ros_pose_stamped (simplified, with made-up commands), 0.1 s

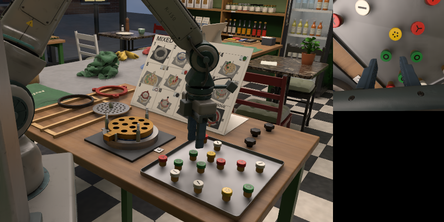R 165 -443 68, 0 0 -100, -100 -7 0, 38. Base. Camera -528 -142 437, 89 -28 -36, -29 -96 3
pose: {position: {x: 0.1647, y: -0.4432, z: 0.0675}, orientation: {x: -0.730, y: 0.683, z: -0.003, w: 0.000}}
gripper: {position: 0.0379}
base: {forward: 0.0000, left: 0.0000, turn_left: 0.000}

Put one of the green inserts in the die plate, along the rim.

pose: {position: {x: 0.1662, y: -0.4435, z: 0.0631}, orientation: {x: -0.730, y: 0.683, z: -0.003, w: 0.000}}
